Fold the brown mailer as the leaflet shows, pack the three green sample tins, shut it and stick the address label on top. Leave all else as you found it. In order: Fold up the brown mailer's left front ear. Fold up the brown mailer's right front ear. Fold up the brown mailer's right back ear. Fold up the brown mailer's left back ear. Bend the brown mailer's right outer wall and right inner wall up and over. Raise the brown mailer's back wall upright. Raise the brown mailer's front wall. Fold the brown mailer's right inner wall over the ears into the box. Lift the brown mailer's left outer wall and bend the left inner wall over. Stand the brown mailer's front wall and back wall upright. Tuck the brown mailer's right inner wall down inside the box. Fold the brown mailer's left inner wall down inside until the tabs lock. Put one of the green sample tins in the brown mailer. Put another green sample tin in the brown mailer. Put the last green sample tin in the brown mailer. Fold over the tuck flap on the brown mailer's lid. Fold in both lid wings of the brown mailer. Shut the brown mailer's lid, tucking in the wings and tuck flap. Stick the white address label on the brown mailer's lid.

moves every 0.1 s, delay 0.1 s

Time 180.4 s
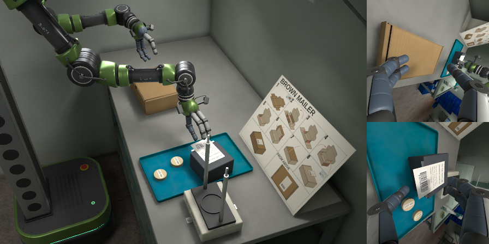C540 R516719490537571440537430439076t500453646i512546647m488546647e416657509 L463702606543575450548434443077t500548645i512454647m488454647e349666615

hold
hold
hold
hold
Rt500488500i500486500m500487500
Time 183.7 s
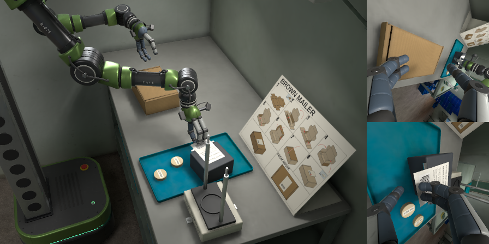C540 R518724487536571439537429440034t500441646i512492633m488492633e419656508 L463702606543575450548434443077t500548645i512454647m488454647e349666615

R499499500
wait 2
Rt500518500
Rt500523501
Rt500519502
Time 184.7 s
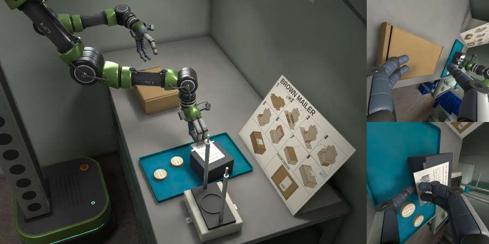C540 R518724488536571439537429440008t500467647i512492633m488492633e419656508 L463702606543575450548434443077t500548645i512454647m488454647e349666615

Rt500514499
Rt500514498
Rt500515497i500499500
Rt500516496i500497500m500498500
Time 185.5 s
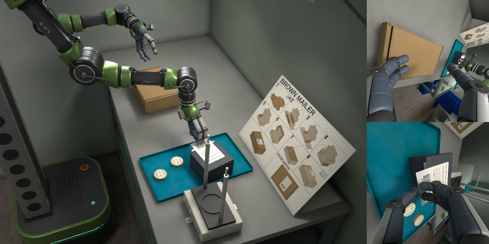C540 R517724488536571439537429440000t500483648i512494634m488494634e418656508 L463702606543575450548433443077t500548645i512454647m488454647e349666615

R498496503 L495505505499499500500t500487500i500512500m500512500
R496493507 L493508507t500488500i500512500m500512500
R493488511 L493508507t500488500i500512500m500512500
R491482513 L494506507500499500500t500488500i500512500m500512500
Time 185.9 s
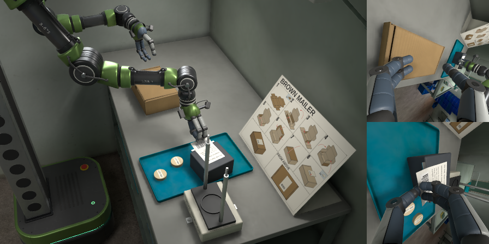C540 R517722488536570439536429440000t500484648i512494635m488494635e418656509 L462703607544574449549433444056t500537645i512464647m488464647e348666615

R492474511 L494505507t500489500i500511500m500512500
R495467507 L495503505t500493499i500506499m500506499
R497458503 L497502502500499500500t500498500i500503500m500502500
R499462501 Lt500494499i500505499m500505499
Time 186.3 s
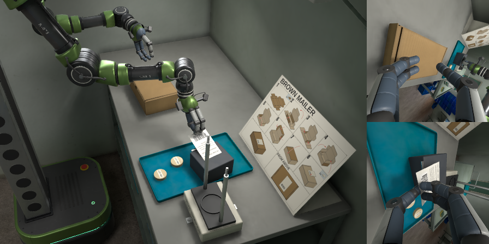C540 R515715492536571439537429440000t500484648i512494635m488493635e415658510 L460706610544574450549433444032t500525645i512476647m488476647e347666615

R499475500500500500500 L499500500t500485495i500511497m500511497
Lt500498500i500502500m500502500
Lt500504501i500498501m500498501
Lt500508503
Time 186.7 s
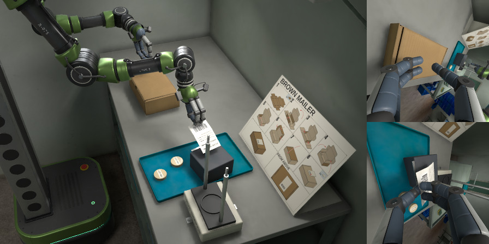C540 R515705493536571440537429440000t500484648i512494635m488493635e415658510 L460706610544574450550433445015t500515643i512483645m488483645e347666615

hold
hold
hold
hold
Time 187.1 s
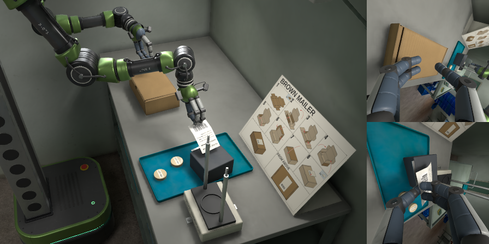C540 R515705493536571439537429440000t500484648i512494635m488493635e415658510 L460706610544574450550433445028t500523645i512479646m488478646e347666615

L498498500
hold
hold
hold
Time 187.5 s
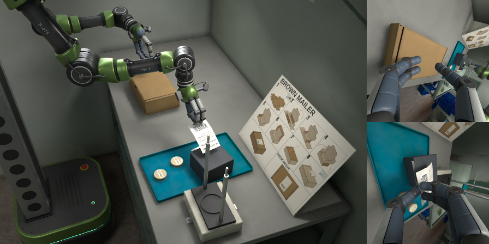C540 R515705492536571439537429440000t500484648i512494635m488493635e415658510 L460706610544574450550433445028t500523645i512479646m488478646e347666615

R488492517500492499500
R477485534500484498500
R467483547499478498500
R464483551499476497500 L498499500
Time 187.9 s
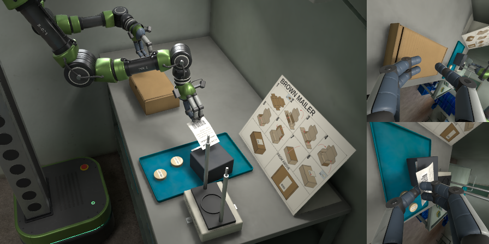C540 R512703497542570442541429442000t500484648i512494635m488493635e410660511 L460706610544575450550433445028t500523645i512479646m488478646e346666615

R463487552499476498500
R464490553499476498500
R464494553499476498500
R465496553499476497500
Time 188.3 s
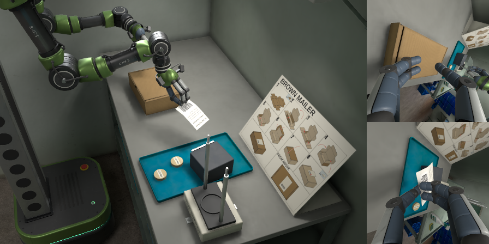C540 R500698516558568456553427457000t500484648i512494635m488493635e395665512 L460706610544574450550433445028t500523645i512479646m488478646e346666615

R465497552500476497500
R465498552500476497500
R464500552500476498500
R465502553499476498500
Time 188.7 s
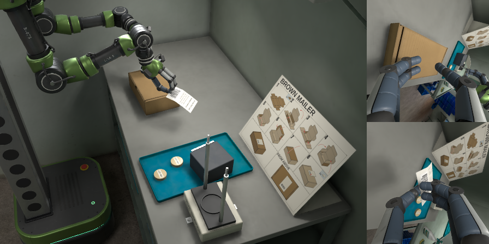C540 R489697534571566474560425474000t500484648i512494635m488493635e383667511 L460706610544574450550433445028t500523645i512479646m488478646e347666615

R465503553499476497500
R466505552499476497500
R466508551500476497500
R466510551500476497500
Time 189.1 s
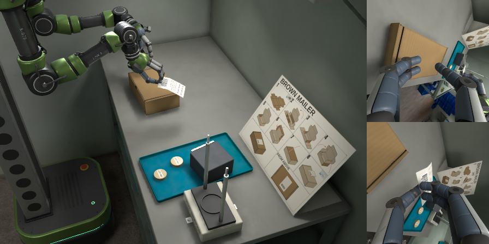C540 R477698553577563494563423493000t500484648i512494635m488493635e375667508 L460706610544574450550433445028t500523645i512479646m488478646e347666615

R466513551500476497500
R467515551500476497500
R467518550500475497500
R469518547500477498500
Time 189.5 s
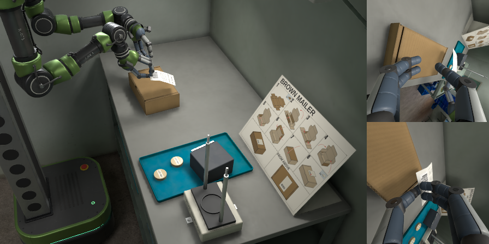C540 R466702572578560516559420511000t500484648i512494635m488493635e371667505 L460706610544574450550433445028t500523645i512479646m488478646e347666615

R478512532500483498500
R488506517
hold
hold
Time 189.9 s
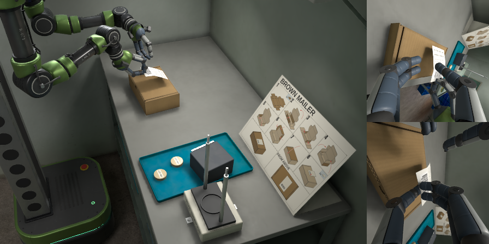C540 R458707584575559532554419523000t500484648i512494635m488493635e371667504 L460706610544574450550433445028t500523645i512479646m488478646e347666615

hold
R500499499
hold
hold
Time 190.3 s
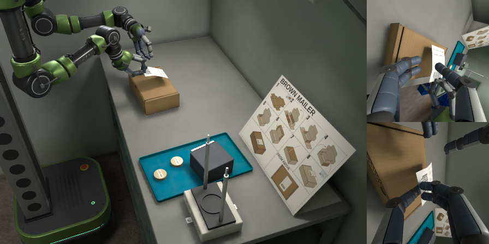C540 R458707585574558533554419523000t500484648i512494635m488493635e371667504 L460706610544574450550433445028t500523645i512479646m488478646e347666615

R500499498
hold
hold
hold
hold
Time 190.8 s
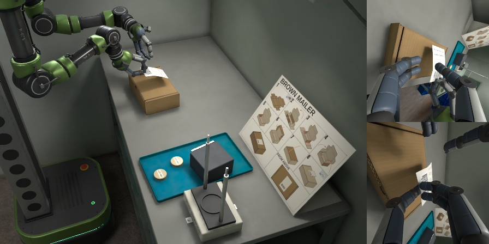C540 R458707584574558533554419523000t500484648i512494635m488493635e371667504 L460706610544574450550433445028t500523645i512479646m488478646e347666615

R498506500499500500500 L514502483
R497513500 L528505466500499499500
R497518500499501500500 L536509455
R498519500499501499500 L536512453
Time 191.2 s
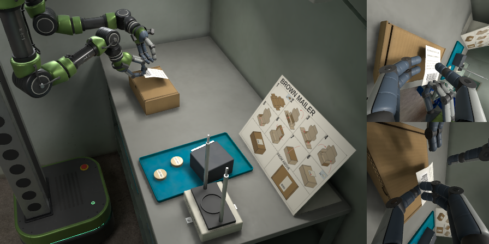C540 R458710585574559532554419524000t500484648i512494635m488493635e371667504 L466707603545574450550433445028t500523645i512478646m488478646e349666615

R500518500 L530516456
R501516501 L524520462
R501510501 L514523476
L506526488
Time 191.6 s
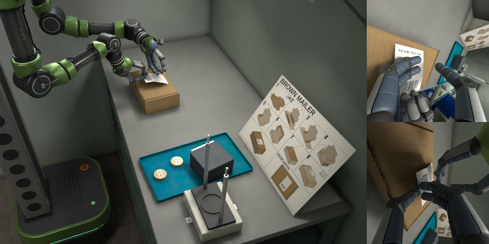C540 R458716585575558531553419524000t500484648i512494635m488493635e371667504 L476713589545574450550433445028t500523645i512478646m488478646e358664614

L501525497
L498523500
L497522501
L497521501m500495501
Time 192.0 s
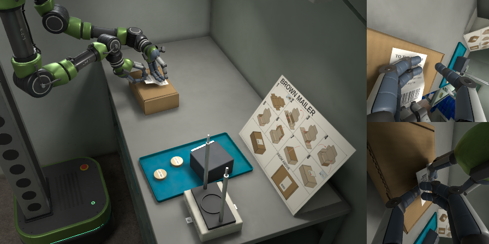C540 R458717585575558531553419524000t500484648i512493635m488493635e371667505 L477721588545574450550433445025t500523645i512479646m488483645e362662614

L496517501m500493502
Li500493502m500490502
L497513499i500488503m500487503
Li500484504m500483504
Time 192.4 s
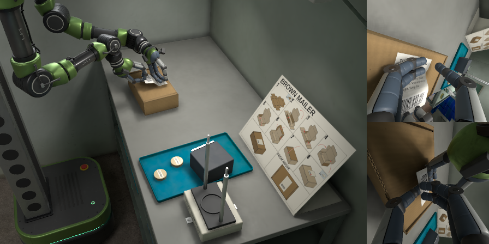C540 R458717585575558531553419524000t500484648i512494635m488493635e372667505 L477722588545575451550433444017t500523645i512489644m488488644e364662614

Li500482504m500481504
L497512499498500500500i500480505m500479505
Li500478505m500477505
Rt500501500i500513507m500513507 L497512499i500476505m500476505
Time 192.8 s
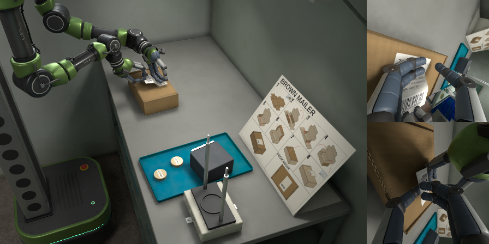C540 R458717585575558531553419524000t500484648i512494635m488493635e372667505 L477722588545575451550434445019t500523645i512488644m488487645e364662614

Rt500499500 Li500475504m500475504
Rt500499500i500513507m500513507 Li500474504m500474503
Rt500499500i500514506m500514506 Li500473504m500474503
Ri500514505m500514505 Li500473503m500473503
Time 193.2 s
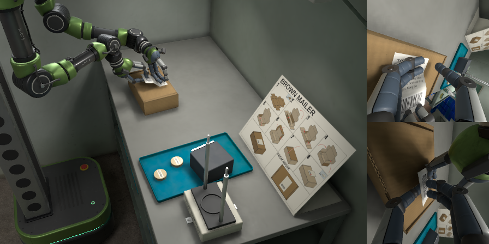C540 R458717585575558531553419524005t500483648i512505642m488505642e372667505 L478722588545575451550433445022t500523645i512484645m488484646e364662614

Ri500513504m500513504 Li500472503m500473503
Li500471503m500472503
Li500471503m500472503
Li500470503m500471503
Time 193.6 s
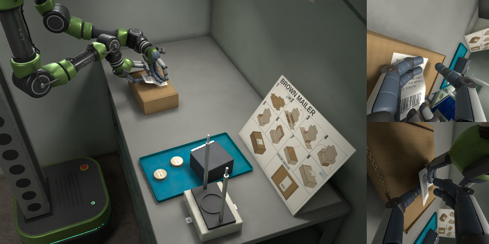C540 R458717585575558531553419524018t500484647i512519646m488518646e372667505 L478722587546574451550433445024t500523645i512483646m488482646e364662614

Li500470503m500471503
Li500469503m500470503
Li500468503
Lm500469503
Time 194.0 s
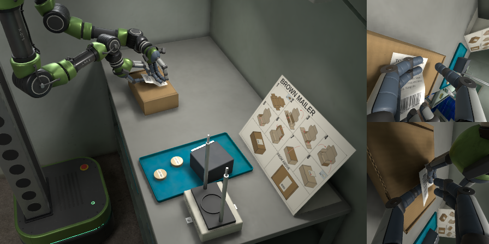C540 R458717585575558531553419524018t500484647i512520647m488519646e372667505 L478721587546574451550433445025t500523645i512482646m488481646e364662614

Li500467502m500469502
Li500466502m500468502
Lm500468502
R501501502 Li500466502m500468502
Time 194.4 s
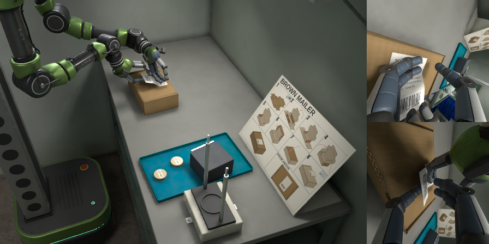C540 R458717585575558531553419524018t500484647i512520647m488519646e372667505 L478721587546574451550433445026t500523645i512481646m488480646e364662614

R502502503 Li500466502m500468502
Li500465502m500468502
Lm500467502
R501501502
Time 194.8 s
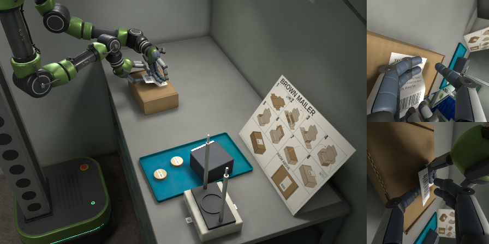C540 R458717585575558531553419524018t500484647i512520647m488519646e372667505 L478721587546574451549433445027t500523645i512480646m488479646e364662614

Li500465502
Li500464502
Lm500467503
R499500501
R496499499 Li500463503m500466503
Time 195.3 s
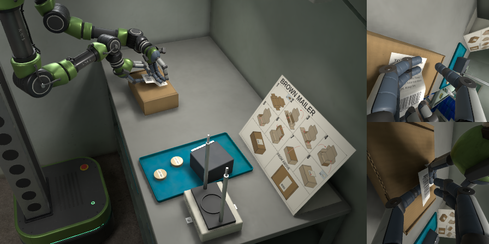C540 R458717585575558531553419524018t500484647i512520647m488519646e372667505 L478721587546574451549432445027t500523645i512480646m488479646e364662614

R494498498
R493498498 Li500463502
R492497498 Li500463502
R490496497i500501500m500501500
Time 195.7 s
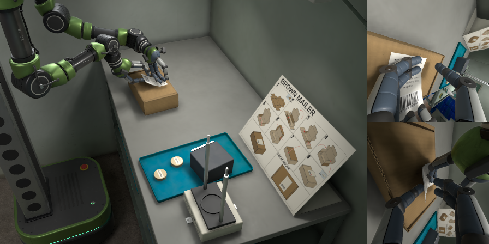C540 R456717584575558531553419524019t500484648i512520647m488519646e371667504 L478721587546573450549432445027t500523645i512479646m488479646e364662614

R489496496 Lm500466502
R488496495m500502500 Li500462502
R485495494i500501500 L494514501
R480493492 L495508500
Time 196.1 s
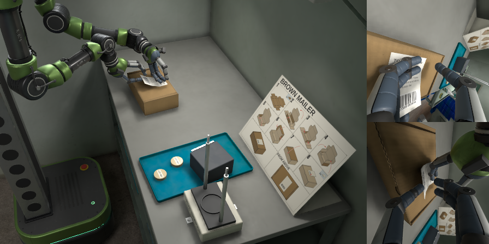C540 R452715582575558531553419524019t500484647i512520647m488520646e369667501 L478721587546573450549432445027t500523645i512479646m488478646e364662614

R482494493 L495506500500501502500
Lm500468502
Li500468501m500472502
Li500472500m500476501
